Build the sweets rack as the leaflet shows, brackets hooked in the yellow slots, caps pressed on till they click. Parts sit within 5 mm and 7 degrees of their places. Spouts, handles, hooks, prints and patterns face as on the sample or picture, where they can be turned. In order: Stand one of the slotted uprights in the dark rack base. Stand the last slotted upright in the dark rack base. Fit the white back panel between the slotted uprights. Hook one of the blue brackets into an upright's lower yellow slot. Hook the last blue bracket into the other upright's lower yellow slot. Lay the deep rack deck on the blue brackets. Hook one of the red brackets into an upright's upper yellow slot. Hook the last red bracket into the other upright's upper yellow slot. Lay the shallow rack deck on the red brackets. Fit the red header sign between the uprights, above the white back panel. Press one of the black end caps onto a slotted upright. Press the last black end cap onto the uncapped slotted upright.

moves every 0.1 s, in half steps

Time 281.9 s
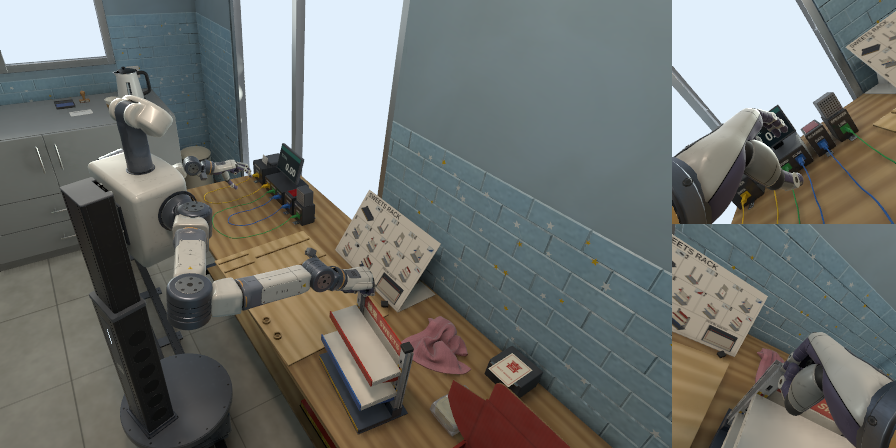C535 R538722490528593523585465539000t521544580i517548624m506544574r490540566l478538560e436674426 L415743683558579518428561467070t515495625i524411626m507411625r490460566l478461560e299742632

R500516500
R500516500
R502516500
R502516500
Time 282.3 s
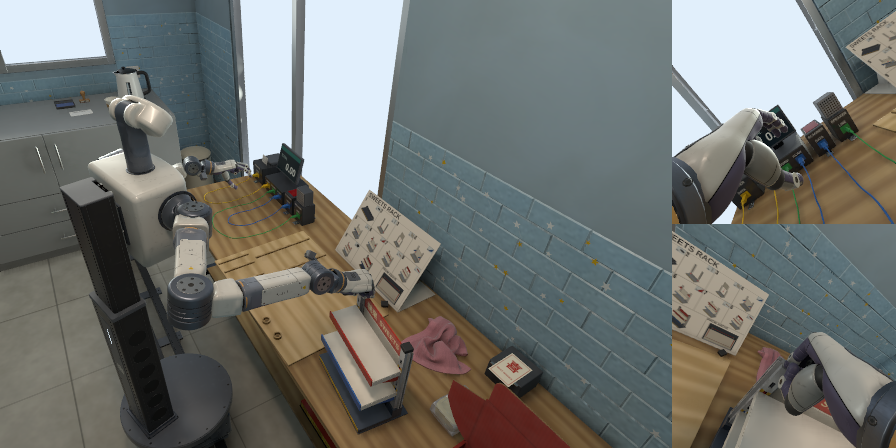C535 R538724490528593523585465539000t521544580i517548625m506544574r490540566l478538560e436675426 L415743683558579518428561467070t515495625i524411626m507411625r490460566l478461560e299742632

R500518500
R500518500
hold
hold
R500508500500500500500m500499502
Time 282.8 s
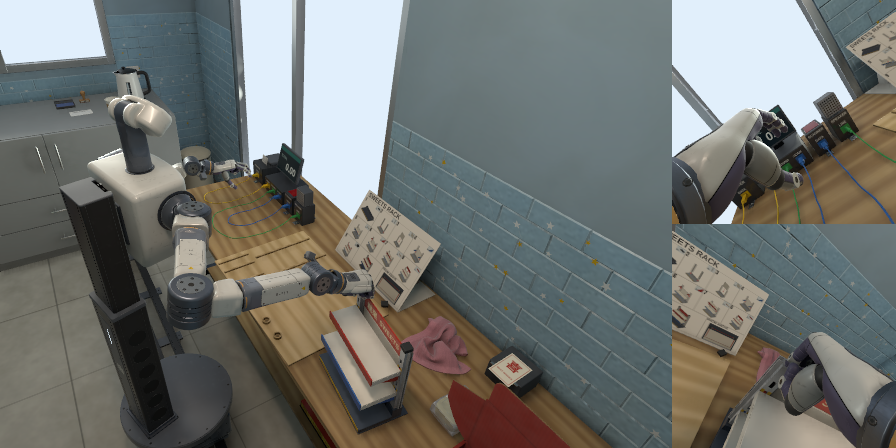C535 R538725490528593523585465539000t521544580i517548624m506544573r490540566l478538560e436675426 L415743683558579518428561467070t515495625i524411626m507411625r490460566l478461560e299742632

R500500500
R500500500
hold
R498500500i500501500m500499502
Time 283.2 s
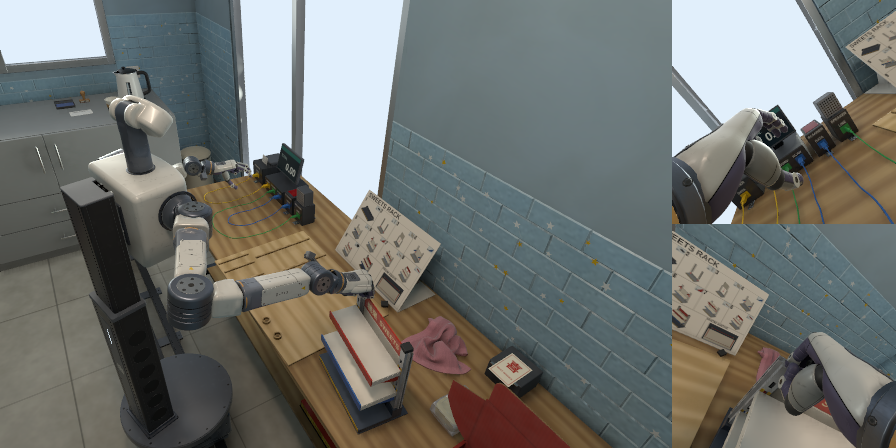C535 R538724490528593523585465539000t521544580i517548625m506543574r490540566l478538560e436675426 L415743683558579518428561467070t515495625i524411626m507411625r490460566l478461560e299742632

hold
hold
R500474500m501500502e496504499
R498446500i499502501
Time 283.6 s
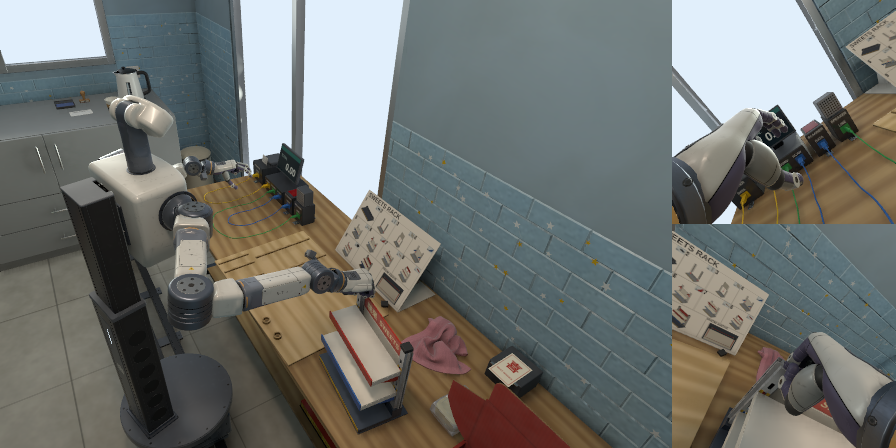C535 R539722490528593522585465539000t521544580i518546624m507542575r490540566l478538560e436675426 L415743683558579518428561467070t515495625i524411626m507411625r490460566l478461560e299742632

R498416500m500501500
R498410498500500500500
R500422498500500502500i500501500m499501499
R502442500i500499500
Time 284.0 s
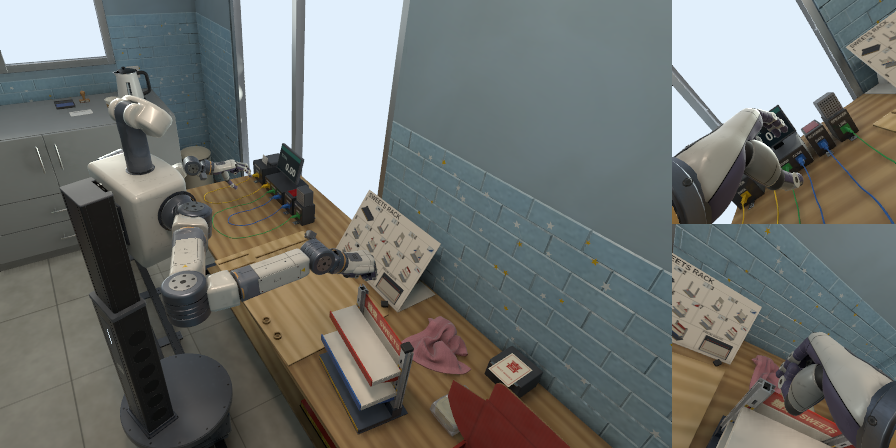C535 R538706490527593523585466539000t521544580i517549625m506544575r490540566l478538560e435673426 L415743683558579518428561467070t515495625i524411626m507411625r490460566l478461560e299742632

R502468500
hold
hold
R500500500
hold
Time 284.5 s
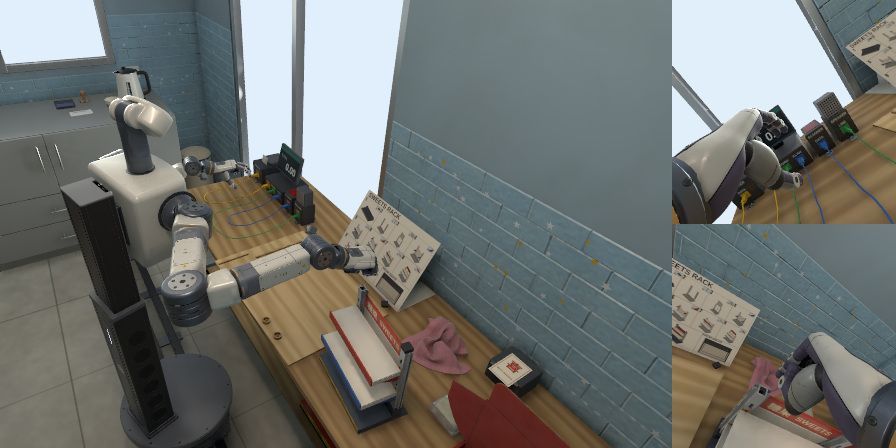C535 R538703490527593523585466539000t521544580i517548625m506544575r490540566l478538560e435672426 L415743683558579518428561467070t515495625i524411626m507411625r490460566l478461560e299742632

Rt500500502i500503501
Rt499498518i499517504m500501511
Rt496481538i500538504m499510532
Rt495458540i504542501m499538546
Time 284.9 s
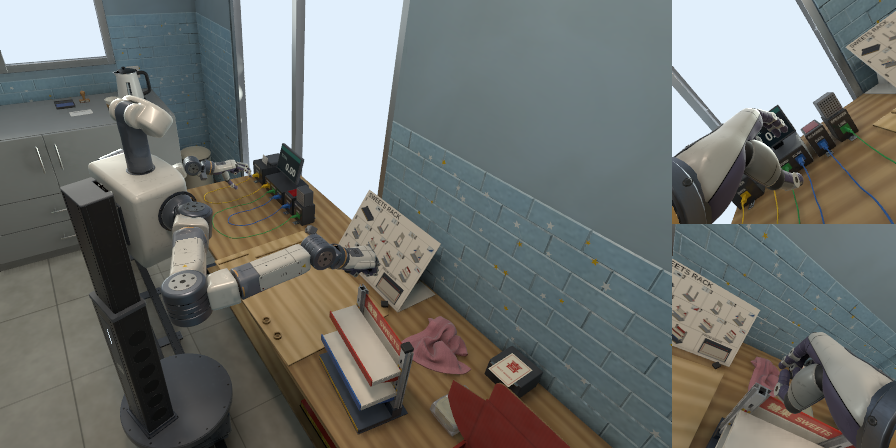C535 R538703490527593523585466539012t519535611i517575629m505548599r490540566l478538560e435672426 L415743683558579518428561467070t515495625i524411626m507411625r490460566l478461560e299742632

Rt495449522i505538496m501559536l501501500
Ri506523495m502549515
Rt499482498m501527502
hold
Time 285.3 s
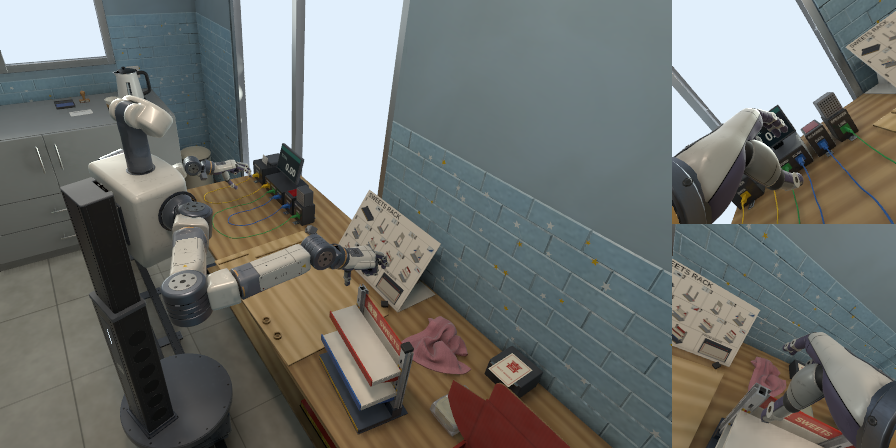C535 R538703490527593523585466539096t515489623i523602625m506605626r490540566l479539560e435672426 L415743683558579518428561467070t515495625i524411626m507411625r490460566l478461560e299742632

hold
Rt500499500
B501504500
B504515500
B507528499
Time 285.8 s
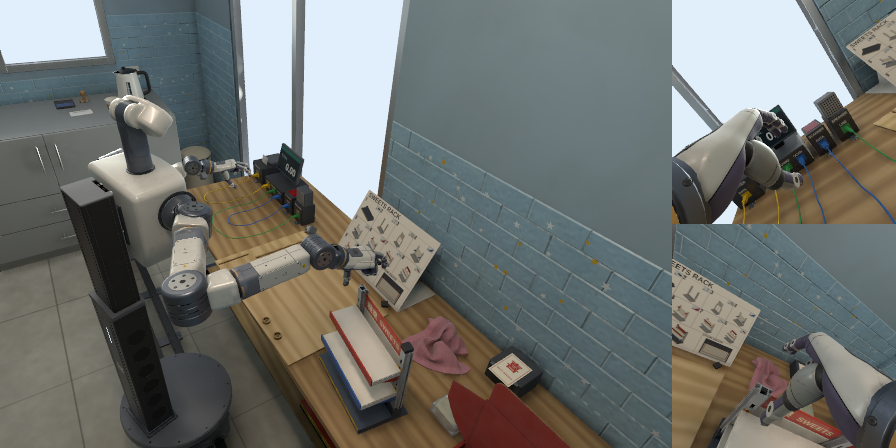C535 R538704491527593523586466539096t515487623i523602626m506606626r490540566l479539560e433672428 L414743684558579519428561467070t515495625i524411626m507411625r490460566l478461560e297742634

B509533499
B507525499
B503511500
hold
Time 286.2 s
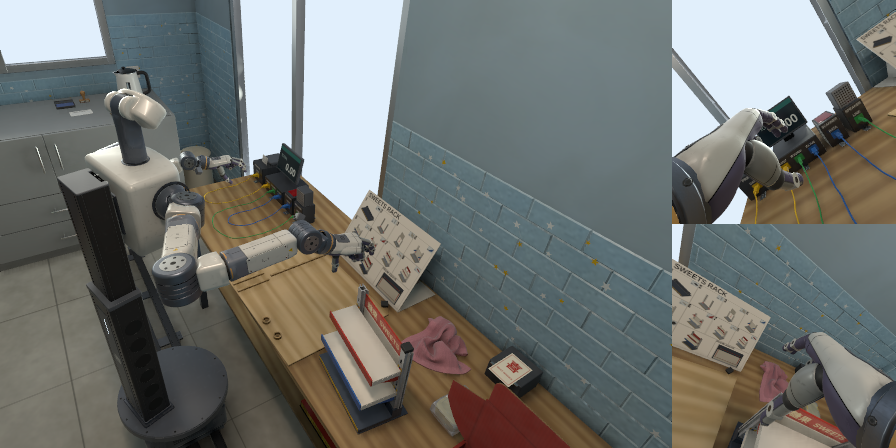C535 R530702503528593522585465539096t515488623i523602626m506606626r490540566l479539560e427672437 L407744696559579518428561467070t515495625i524411626m507411625r490460566l478461560e291742643

hold
hold
hold
hold
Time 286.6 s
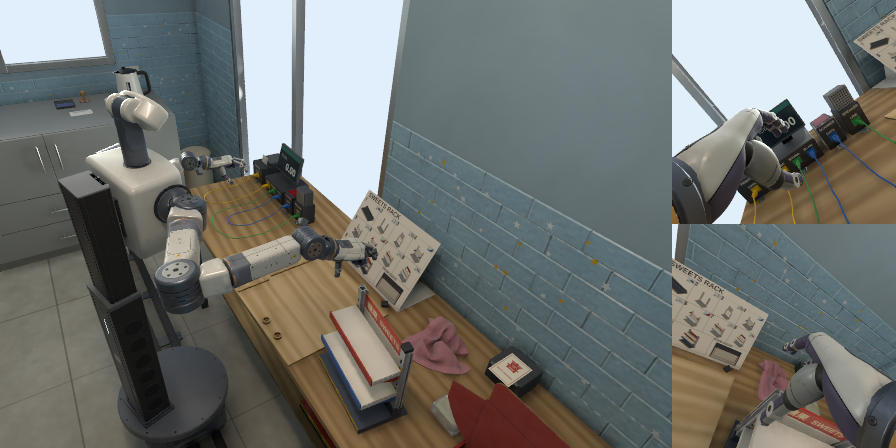C535 R531703500527593523586466539096t515488623i523602626m506606626r490540566l479539560e428672437 L409743693558579518428561467070t515495625i524411626m507411625r490460566l478461560e292742643

hold
hold
hold
hold
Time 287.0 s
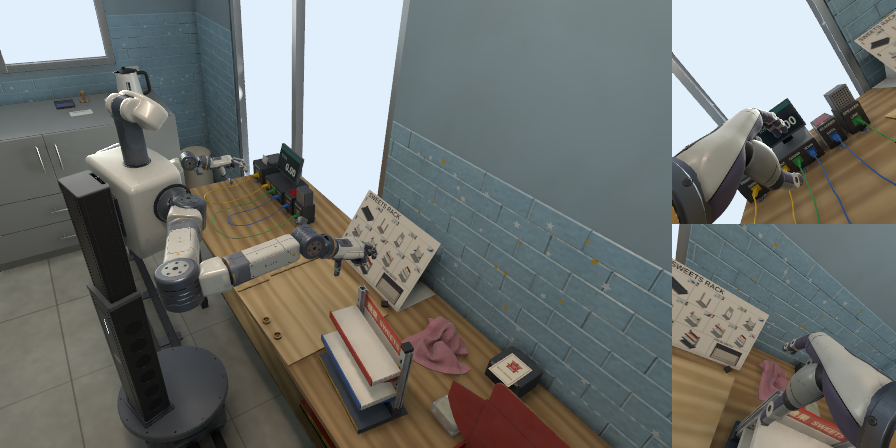C535 R531703500527593523586466539096t515488623i523602626m506606626r490540566l479539560e428672437 L409743693558579518428561467070t515495625i524411626m507411625r490460566l478461560e292742643

hold
R508514519496492499500t500510502i501494500m500492500
R519532533492484500500t500514502i501490500m500488500
R531550551486474501500t500514501m500489500
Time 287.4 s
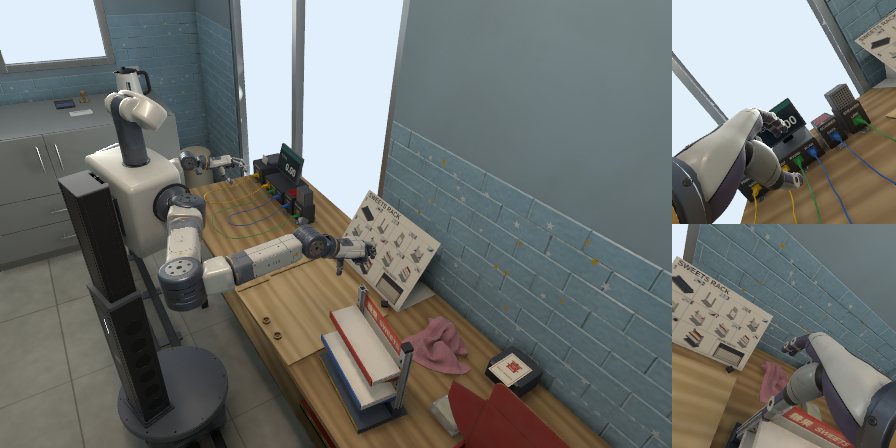C535 R533706503527594522583466544087t515495624i524595626m506599626r490540566l479539560e431673438 L408743693558579518428561467070t515495625i524411626m507411625r490460566l478461560e292742643

R538558562482470500500i500491499m500489499
R539564567481466498500i500489499m500489499
R539568569481466498500t500503498i500488500m500488500
R540570565481464498500t500509499i500487500m500488500
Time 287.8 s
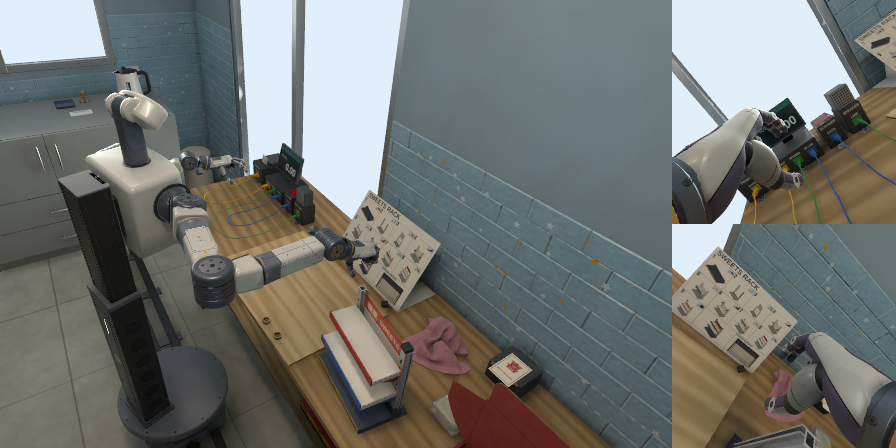C535 R540718516523596515571473565063t515505625i524582625m506585625r490540566l479539560e447675444 L408743693558579518428561467070t515495625i524411626m507411625r490460566l478461560e292742643

R542572563484464499500t500511500i500493500m500488500
R543574558484464499500t500512500i500495500m500495500
R545576558483464497500t500510500i500497500m500495500
R544578554483464497500t500502500m500498500l500500499
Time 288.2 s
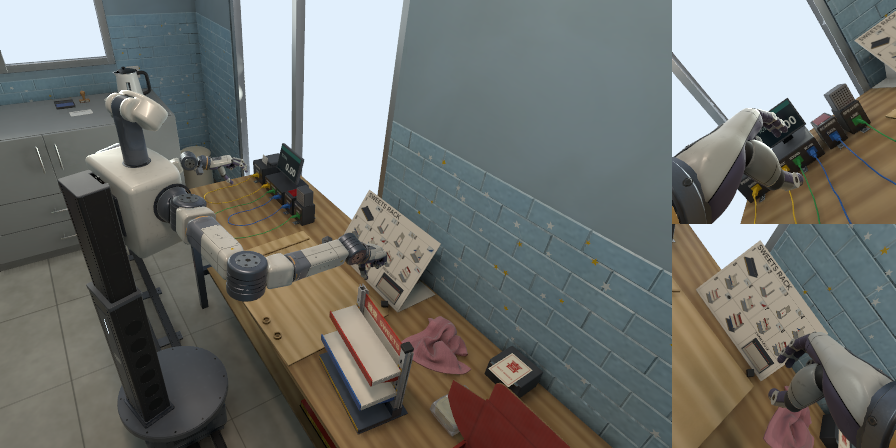C535 R549734528520598509551482584040t515519624i524573625m506574625r490540566l479539560e464678455 L409743693558579518428561467070t515495625i524411626m507411625r490460566l478461560e292742643

R543578550485464497500t500502500m500498500
R542580546485464497500t500504500i499497500m500498500
R546584543485462497500t501512498i499494499m500495499r500500497l501500498
R546586541485462497500t500503500i500499500m500498500r501500500l501500500
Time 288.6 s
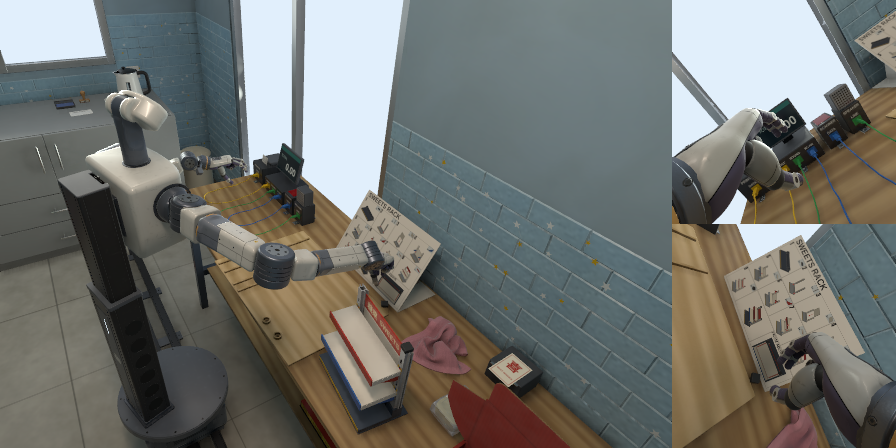C535 R558750538519598503528491596030t515524624i523569625m506570625r490540565l478539559e479683471 L408743693558579518428561467070t515495625i524411626m507411625r490460566l478461560e292742643

R545586538487464497500t500497500i500503500m501502500r500500501
R541586530489468496500t499495501
R534582524491474496500l500500501
R521570514493484497500
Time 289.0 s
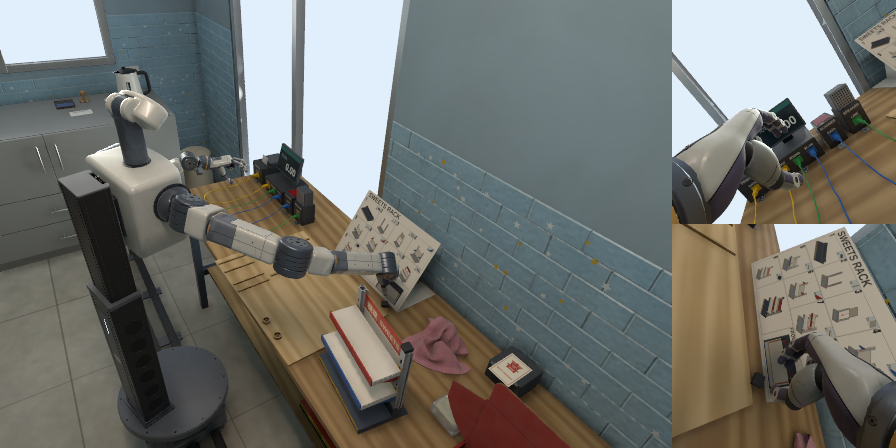C535 R566767544520598500505498600035t515522624i523572625m507572625r490540566l479539559e488692491 L409743693558579518428561467070t515495625i524411626m507411625r490460566l478461560e292742643

R509554504496492499500
R502528498
R500510498
hold
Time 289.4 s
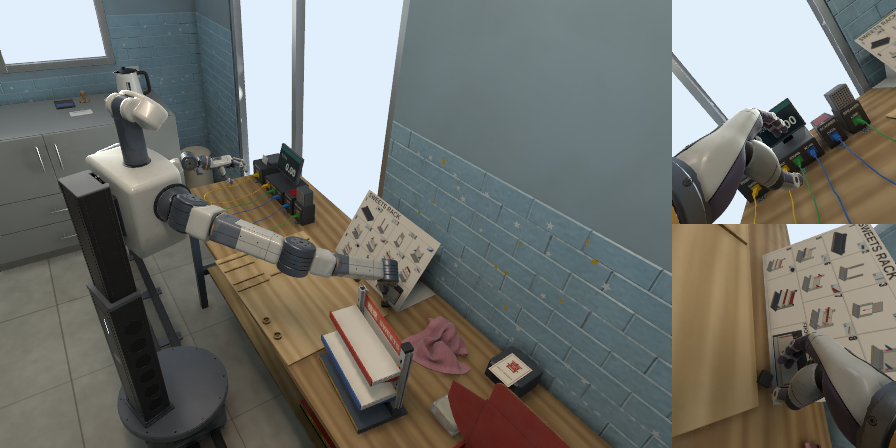C535 R567775545521598500502500600035t515522624i523572625m507572625r490540566l479539560e489697497 L409743693558579518428561467070t515495625i524411626m507411625r490460566l478461560e292742643

hold
hold
R502518498
R502536498500498500500
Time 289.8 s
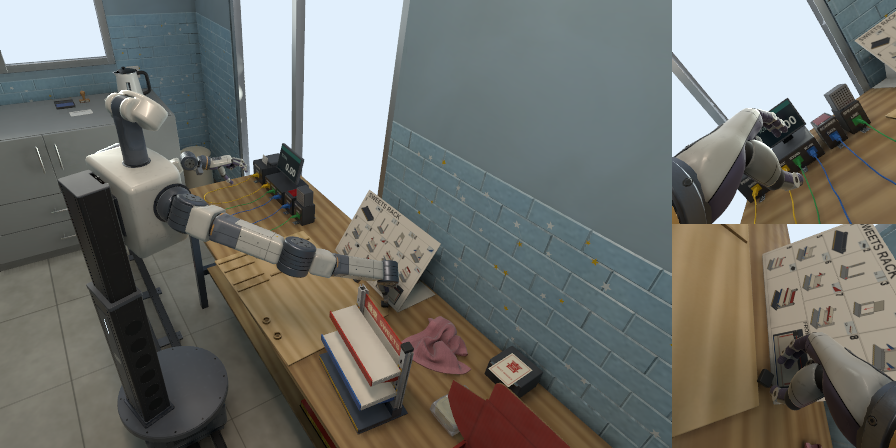C535 R567777545521598499502500600035t515522624i523572625m507572625r490540566l479539560e489698498 L408743693558579518428561467070t515495625i524411626m507411625r490460566l478461560e292742643

R502544498
R502536500
R500530500
R498526500
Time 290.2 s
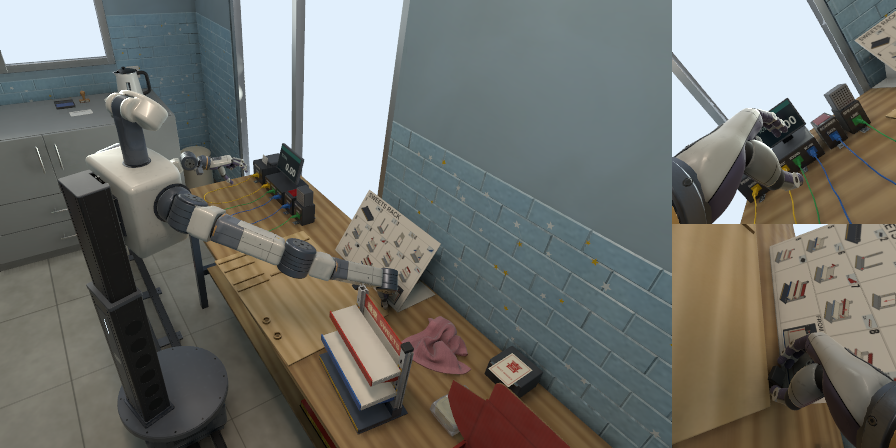C535 R568784545521598500501500600035t515522624i523572625m507572625r490540566l479539560e489704503 L408743693558579518428561467070t515495625i524411626m507411625r490460566l478461560e292742643

R500514500
hold
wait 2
Rt500506500i500496500m500496500
hold
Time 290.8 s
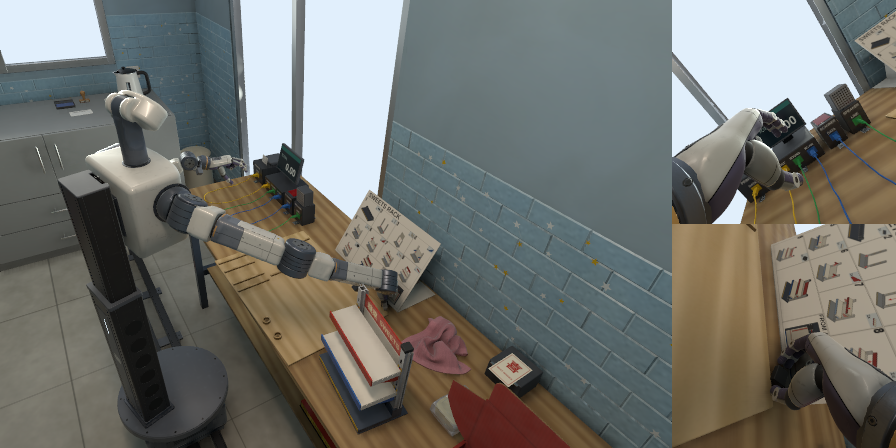C535 R568785544521598499501500600033t515523625i523571625m507571625r490540566l479539560e489705505 L408743693558579518428561467070t515495625i524411626m507411625r490460566l478461560e292742643

Ri500496500m500496500
Rt501505500i500496501m500496501
Rt501505500m500496501
Rt501505500i500495500m500495500
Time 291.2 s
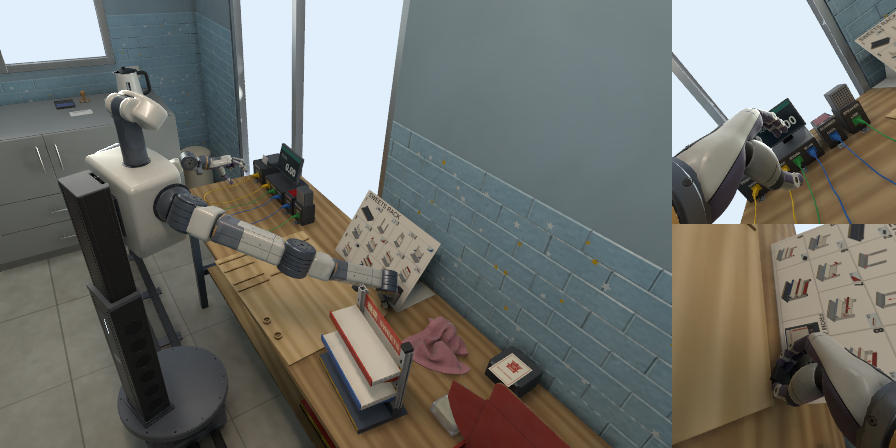C535 R568785544521598499501500600023t514528625i523566626m507566626r490540566l479539560e489705505 L408743693558579518428561467070t515495625i524411626m507411625r490460566l478461560e292742643

Rt501504499i500497499m499498499
R500504500t502511497i500494498m499495498r500500498l500500498
Rt502518494i499492497m499492496r500500497l501500497
Rt502520493i499491497m500491496r500500497
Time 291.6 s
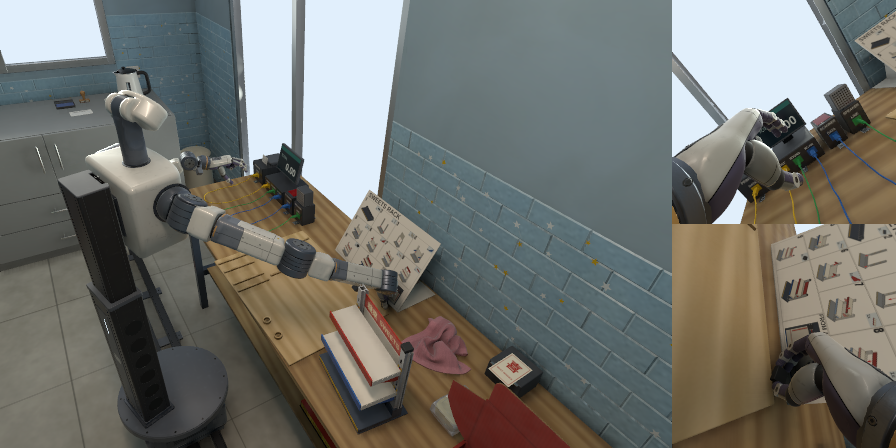C535 R568785544521598499501500600021t514529624i524565625m506565625r490540564l479539557e489705505 L408743693558579518428561467070t515495625i524411626m507411625r490460566l478461560e292742643

Rt503520494r500500497l501501497
Ri499491497r500500497
Rr500500497l500500498
Rr500500497l500500498
hold
